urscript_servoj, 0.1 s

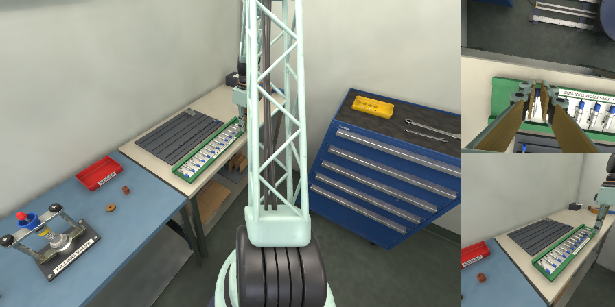R joints 54 42 104 2 33 -57, 490 -624 67, 2 0 -100, -3 100 0, 10. Torso joints 153. Camera 27 143 726, 42 -58 -70, -81 -58 0
servoj([0.9414, 0.7401, 1.8102, 0.0294, 0.5776, -0.9974])
rq_move(240)
set_torso([0.153])

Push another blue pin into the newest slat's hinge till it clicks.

servoj([0.9612, 0.7479, 1.8316, -0.0042, 0.5562, -0.9808])
rq_move(255)
